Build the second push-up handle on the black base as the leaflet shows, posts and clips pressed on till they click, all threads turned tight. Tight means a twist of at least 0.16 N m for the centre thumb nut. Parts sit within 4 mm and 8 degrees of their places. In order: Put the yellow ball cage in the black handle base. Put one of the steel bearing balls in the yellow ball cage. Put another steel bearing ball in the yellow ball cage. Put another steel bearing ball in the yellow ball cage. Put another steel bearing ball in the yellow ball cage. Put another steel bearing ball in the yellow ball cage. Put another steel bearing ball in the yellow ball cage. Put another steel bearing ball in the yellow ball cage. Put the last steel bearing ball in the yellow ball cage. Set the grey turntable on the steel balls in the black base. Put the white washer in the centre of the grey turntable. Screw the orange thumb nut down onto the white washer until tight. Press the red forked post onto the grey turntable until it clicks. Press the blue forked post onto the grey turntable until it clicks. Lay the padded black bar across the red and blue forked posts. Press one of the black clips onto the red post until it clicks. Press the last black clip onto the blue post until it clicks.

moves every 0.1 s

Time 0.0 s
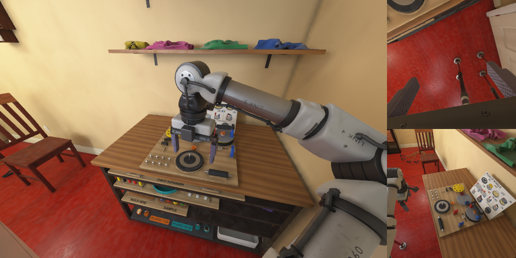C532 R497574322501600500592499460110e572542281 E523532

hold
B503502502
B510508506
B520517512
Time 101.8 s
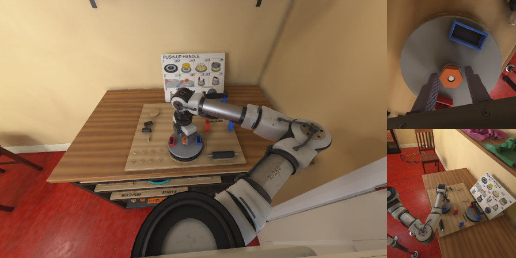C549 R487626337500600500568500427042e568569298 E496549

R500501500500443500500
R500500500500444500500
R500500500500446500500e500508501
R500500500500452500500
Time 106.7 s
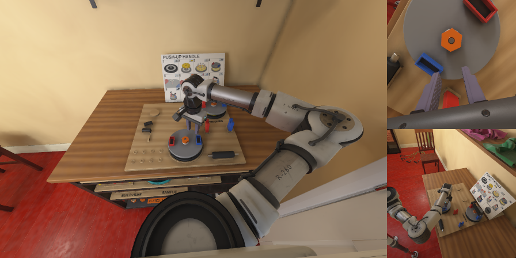C549 R498619348500600499413500549034e569556292 E496549

R539498537501462500500
R537498534501465500500
R530499527501472500500
R519499519501480499500
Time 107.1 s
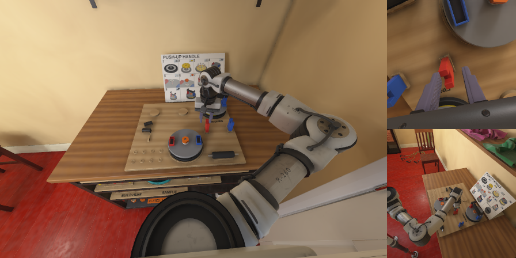C549 R513618362499600499400499502034e570561292 E496549

R509500509500490499500
R502500503
hold
hold
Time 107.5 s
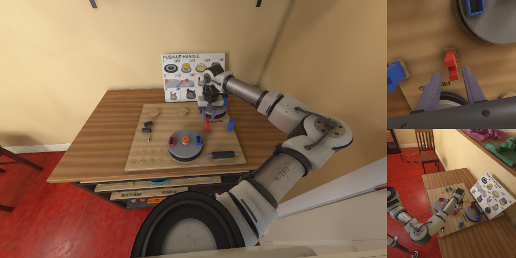C549 R515618365500600499400500493034e569561293 E496549

R500511500
R499522499
R499527499
R499524500
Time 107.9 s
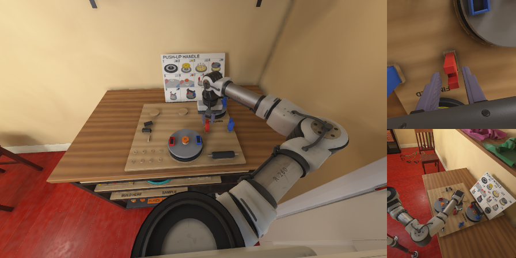C549 R515625364500600499400500493034e570564293 E496549

R499515500501499500500
hold
R500500500500500500500
R500500500500501500466
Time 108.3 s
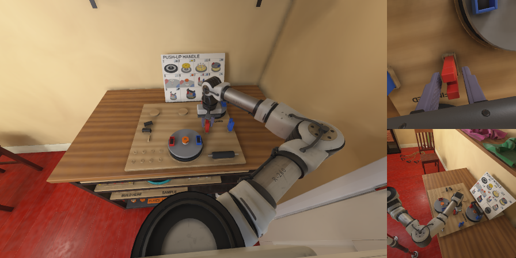C549 R515629365500600500400500492034e570566294 E496549

hold
R500500500500500500500
hold
hold
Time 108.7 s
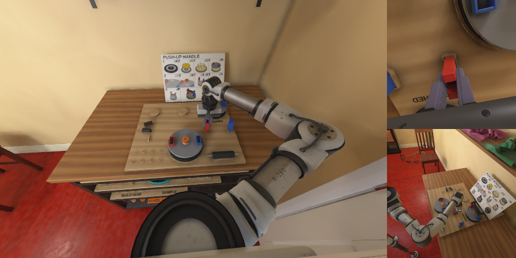C549 R515629365500600500400500493016e570566294 E496549

hold
R500498500
R500487500
R497476498
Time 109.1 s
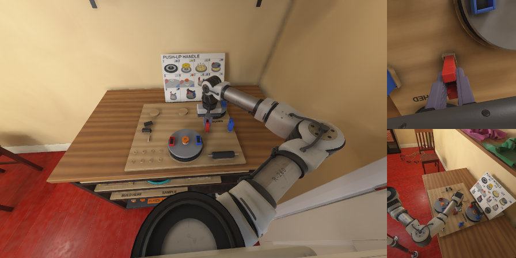C549 R514627365500600500400500493016e570565293 E496549

R482471488
R466473478
R457475473e493488506
R455477472e490488509
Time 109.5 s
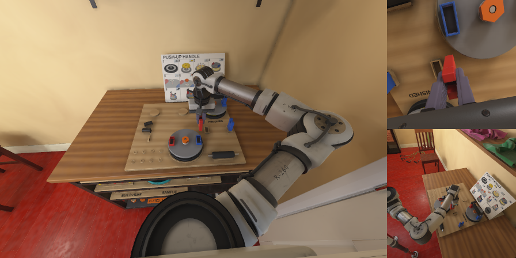C549 R503615357500600500400500493016e568559295 E496549

R454483471
R453490470
R452497470
R453502471
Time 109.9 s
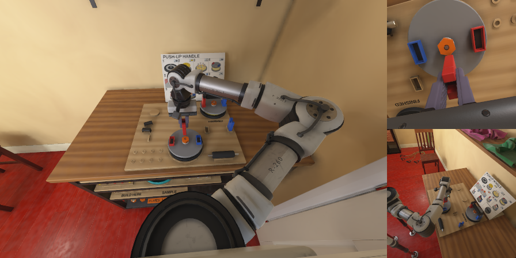C549 R483610344501600500400501493016e562553300 E496549

R461504475
R471503481
R484501490
hold
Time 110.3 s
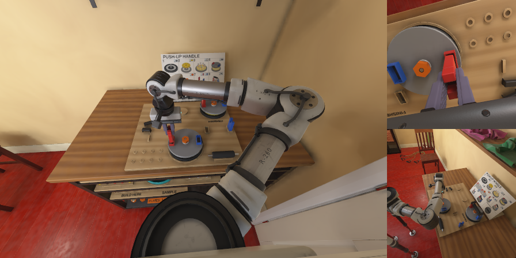C549 R471611336500600500400500493016e556551306 E496549

R500500500
hold
hold
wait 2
R500501501
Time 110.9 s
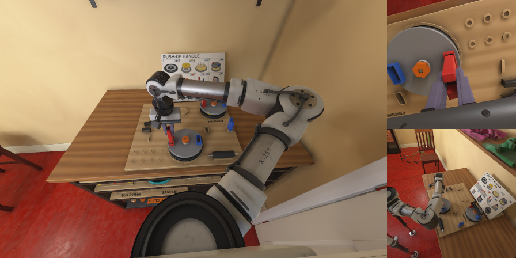C549 R471611336500600500400500493016e556551306 E496549

R501503502500502501500
R501504502
R501505501
R500505500
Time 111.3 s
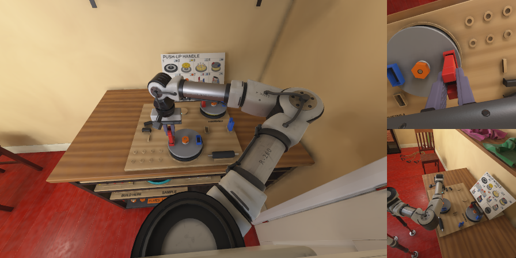C549 R471613337499600500400499495016e556552306 E496549

R500505500
R500505500
R500506500
R500506500
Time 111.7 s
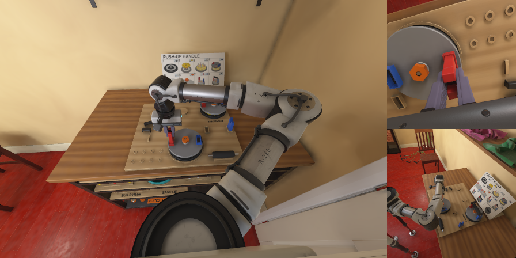C549 R471616337499600500400499495016e556553306 E496549

R500505500
R500505500
R500505500
R500504500
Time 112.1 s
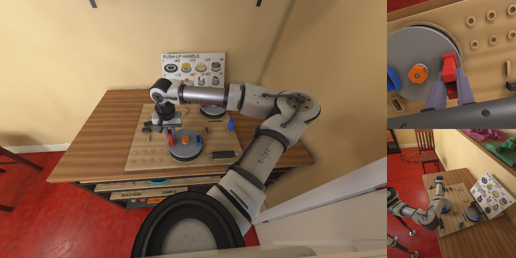C549 R471617337499600500400499495016e556554307 E496549

R500500500
hold
hold
hold
hold
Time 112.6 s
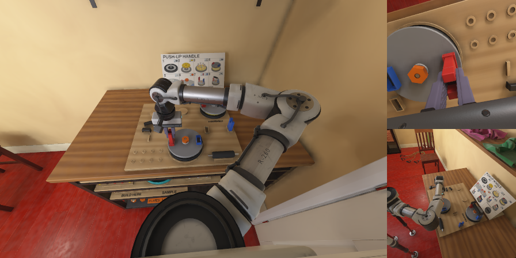C549 R471617337499600500400499495016e556554307 E496549

hold
R500505500
R500509500
R501513500
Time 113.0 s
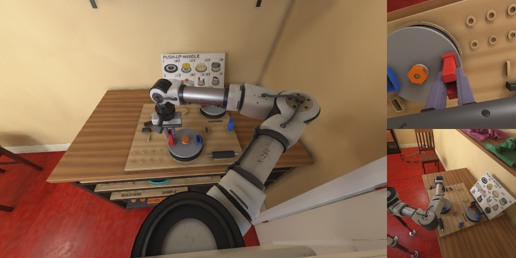C549 R471618337499600500400499495016e556554307 E496549

R501517501
R500517500
R500515500
R500507500
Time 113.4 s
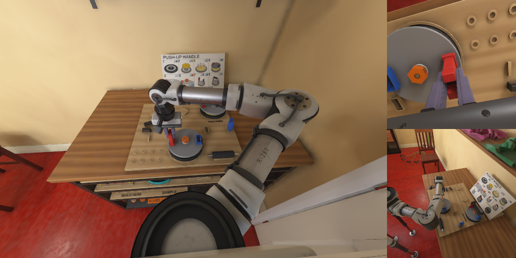C549 R471618337500600500400500495016e556554308 E496549

R500499500
R500497500
hold
hold
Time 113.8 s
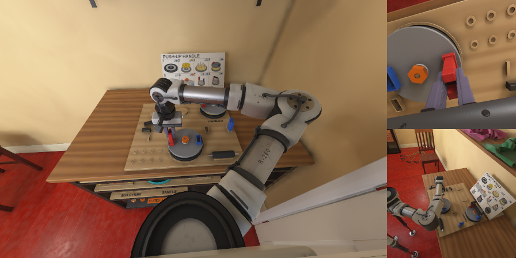C549 R471617337499600500400499495016e556554306 E496549

hold
R500499500500500500518
hold
hold
hold
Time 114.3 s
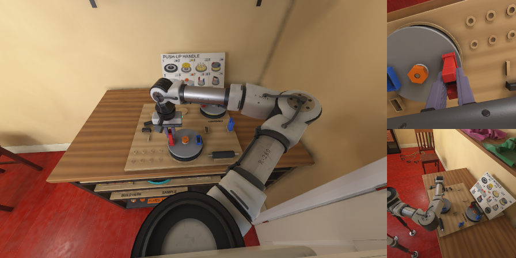C549 R471617337498600500400498495016e557554306 E496549

hold
hold
R500498500
R500487500
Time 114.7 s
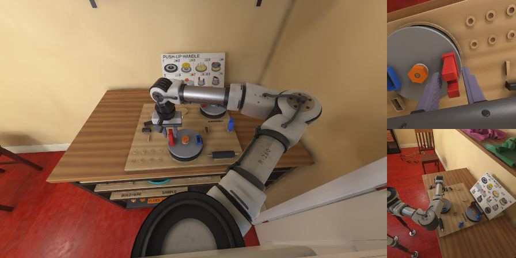C549 R471617337499600500400499495034e556553306 E496549

R501474501
R508464503
R517463506
R533476512
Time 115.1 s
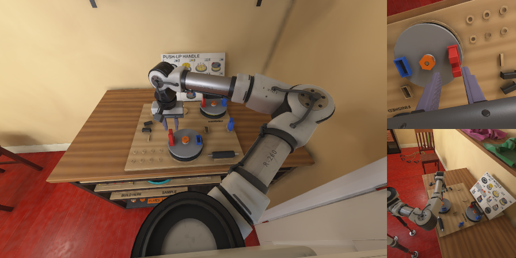C549 R474603338499600500400499495034e558548302 E496549

R546493518
R554503521
R555507521500499499500e522516478
R553510520
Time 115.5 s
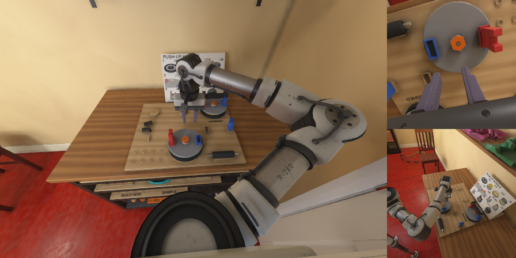C549 R495602346499600500400499494034e568552292 E496549

R552514520
R553515521
R553515521
R552515520
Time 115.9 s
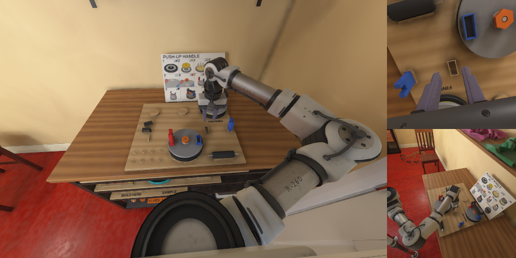C549 R517608355499600500400499494034e574558285 E496549

R552515520
R552516520500499499500
R550515519
R542512516
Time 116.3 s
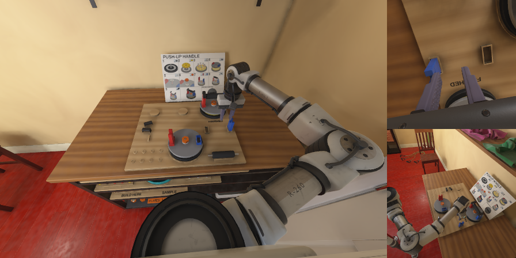C549 R539615364499600499400499493034e576563282 E496549

R531509512
R517505507
hold
hold
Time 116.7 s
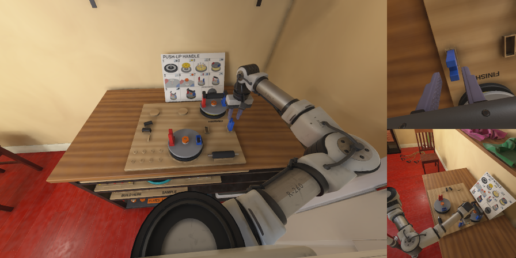C549 R548617367500600499400500493034e576565282 E496549

hold
R499511500
R499522500
R499527500
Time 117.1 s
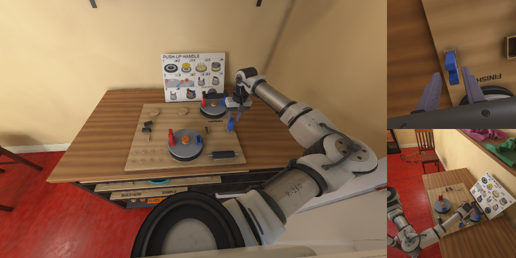C549 R547622367500600499400500493034e577567282 E496549

R499524500
R500515499
R500506500
hold
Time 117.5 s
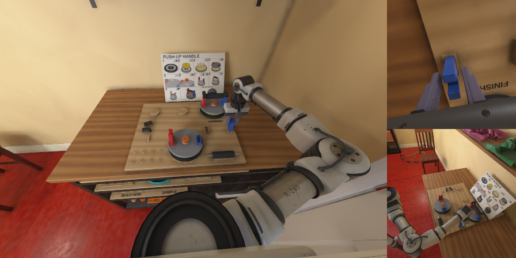C549 R547628367500600500400500493034e577570282 E496549

R500500500500500500467
hold
hold
hold
hold
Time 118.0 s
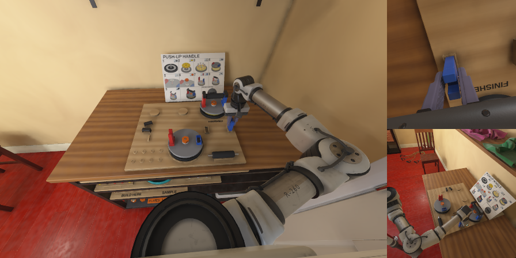C549 R547628367500600500400500493016e577570282 E496549

hold
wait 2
R499498500
R499487500
R496477498
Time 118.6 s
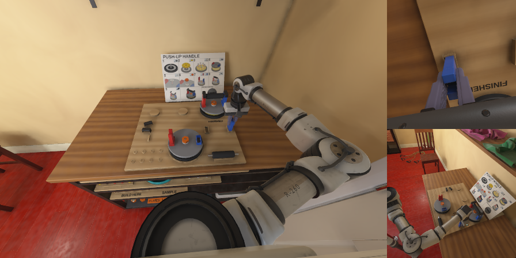C549 R547626367500600500400500493016e577569282 E496549

R481476488
R465481478500501500500e502492493
R456484472
R454486471
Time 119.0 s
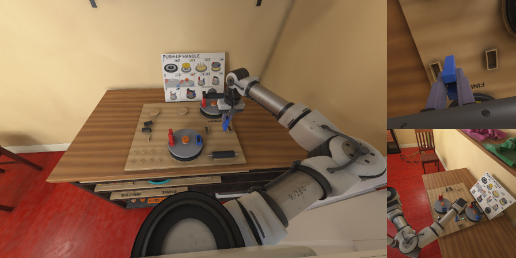C549 R535618359500600500400500494016e578564280 E496549

R454486471
R454487471
R453490470
R454493471
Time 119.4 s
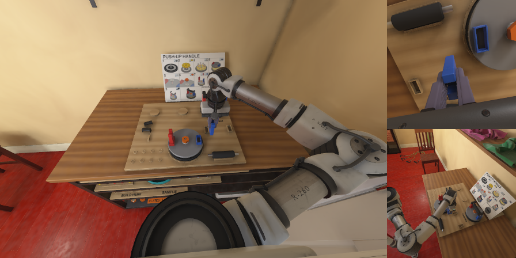C549 R516612346500600500400500494016e576559280 E496549

R461496476
R471498482500501501500
R484499490
hold
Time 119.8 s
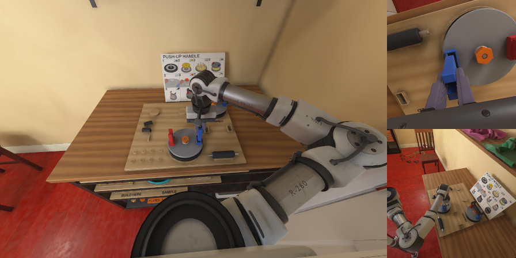C549 R503611338500600500400500494016e574557283 E496549

hold
hold
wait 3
R500501500
R499502500499500500500
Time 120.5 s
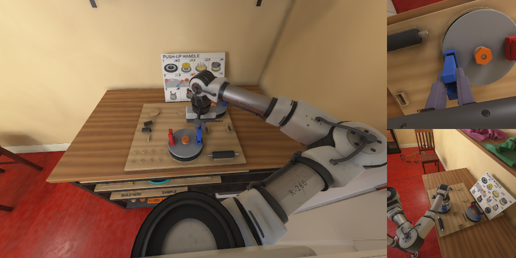C549 R503611338500600500400500495016e574557283 E496549

R499504500
R499505500
R500505500
R500505500
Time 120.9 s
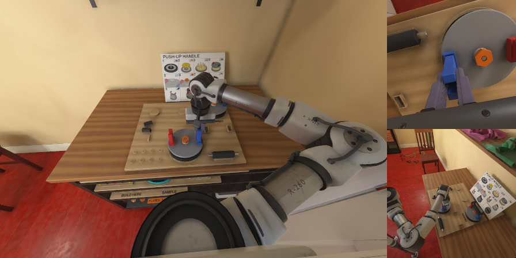C549 R503613338500600499400500494016e574558284 E496549

R500506500
R500506500
R500506500
R500505500
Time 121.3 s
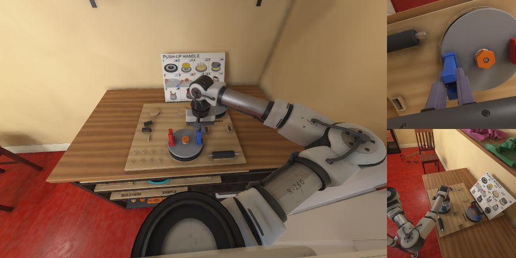C549 R503616338500600499400499494016e575559284 E496549

R500505500
R500505500
R500505500
R500500500
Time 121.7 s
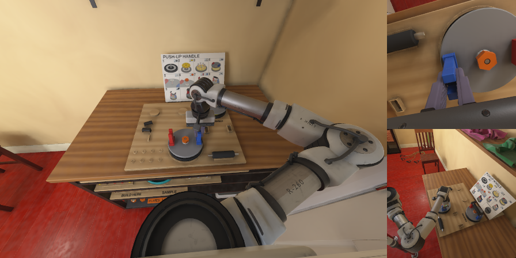C549 R503617339500600500400499494016e575560284 E496549

hold
hold
hold
hold
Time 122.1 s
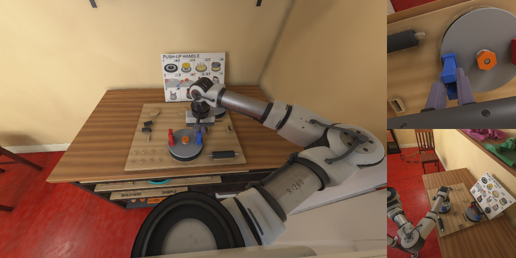C549 R503617338499600499400499494016e575559284 E496549

hold
R500505500
R500509500
R500513500
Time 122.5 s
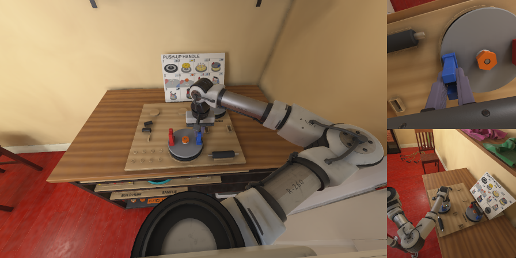C549 R503618339499600500400499494016e575560284 E496549

R500517500
R500518500
R500515500
R500507500
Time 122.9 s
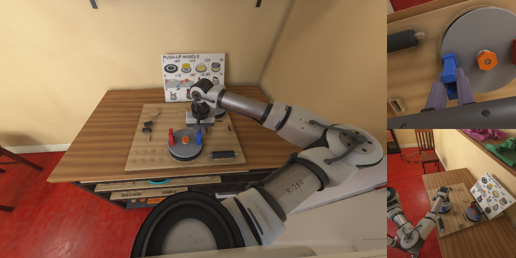C549 R503618339499600500400499494016e575560285 E496549

R500499500
R500497500
hold
hold
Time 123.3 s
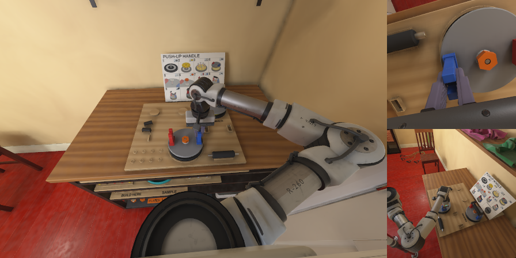C549 R503617338500600499400500495016e574559284 E496549

hold
R500498500500500501519
hold
hold
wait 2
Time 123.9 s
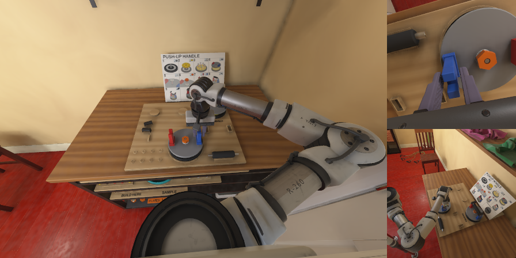C549 R503617338500600499400500494034e574559284 E496549

hold
R500497500
R499485500
R500471499500501500516
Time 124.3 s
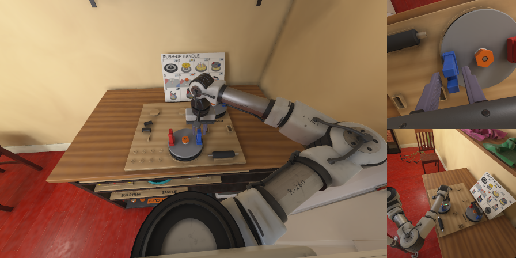C549 R503612338500600499400500495041e574558284 E496549

R503463498500505500500
R508465496500512500500
R518480492500527500500
R526494488500540500500
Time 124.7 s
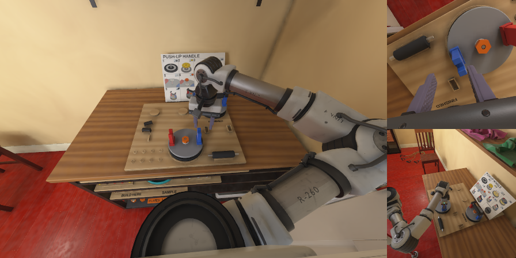C549 R508601336500600500403500523051e575550278 E496549

R529501485500546500500
R529506485500546500500e508492464
R528521486499543500500
R529535487499542499500
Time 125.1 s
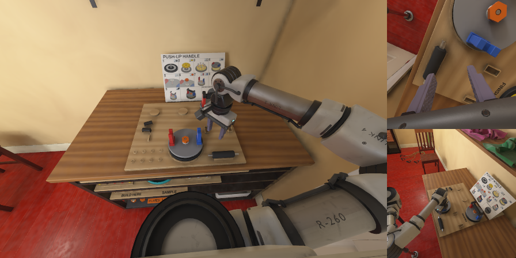C549 R520607330499600500437500577051e578547263 E496549

R529544487500542499500
R528545486500541499500
R523539488500534500500
R517528492500525500500
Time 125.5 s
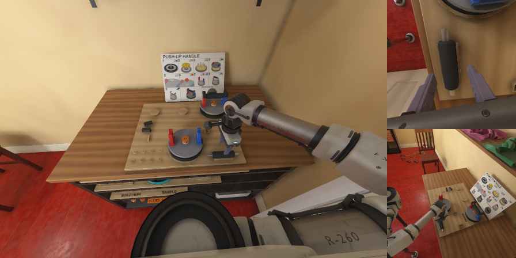C549 R530624325500600500486500599051e581549252 E496549

R508514496500513500500
R502504499
hold
hold
R499509499
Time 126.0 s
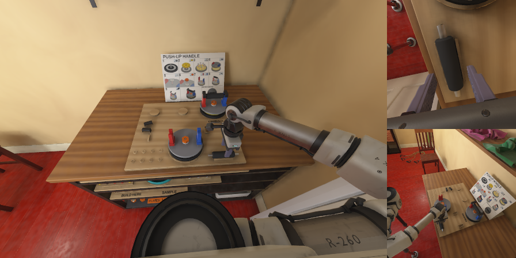C549 R532626324500600500493500600051e581550251 E496549

R498518499e503511504
R498522499e504513504
R500521500e503511504
R500513500
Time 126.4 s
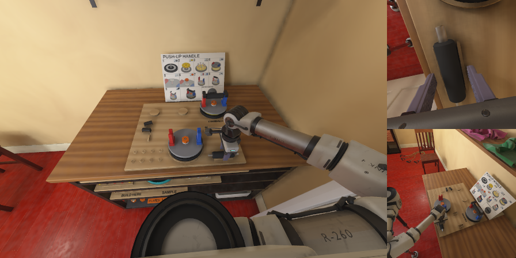C549 R531635324499600500493500600051e582554252 E496549

R500505500
hold
R500500500500500500475
hold
hold
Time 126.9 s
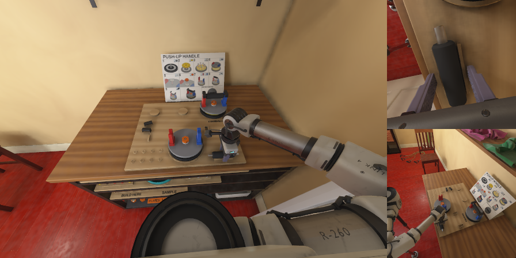C549 R531636324499600500493500600051e583555253 E496549

hold
hold
hold
R500498500
